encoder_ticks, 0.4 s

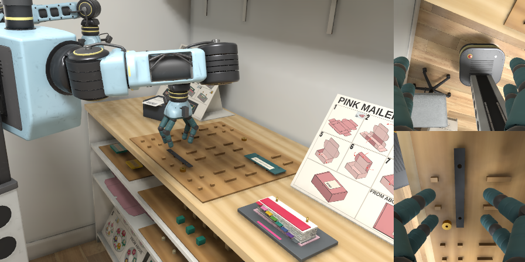R joints 98 44 -110 109 90 -75 83, 442 -161 76, 0 -1 -100, 94 -34 0, 54, tips 19 -35 130, 19 35 131, -19 35 131, -19 -35 131. L joints 108 60 -93 116 -76 98 -33, 416 223 237, 0 0 -100, 0 -100 0, 112, tips 19 66 131, 19 -66 131, -19 -66 131, -19 66 131. Torso joints 672. Base. Camera -401 -877 538, 74 56 -36, 62 -79 4
3159,2554,796,3286,3076,1197,2994,54,19,-35,130,19,35,131,-19,35,131,-19,-35,131,3282,2728,993,3364,1185,3161,1669,112,19,66,131,19,-66,131,-19,-66,131,-19,66,131,672,0,0,2048

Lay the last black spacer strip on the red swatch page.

3156,2557,794,3286,3073,1200,2991,49,19,-29,130,19,29,131,-19,29,131,-19,-29,131,3282,2728,993,3364,1185,3161,1669,112,19,66,131,19,-66,131,-19,-66,131,-19,66,131,672,0,0,2048
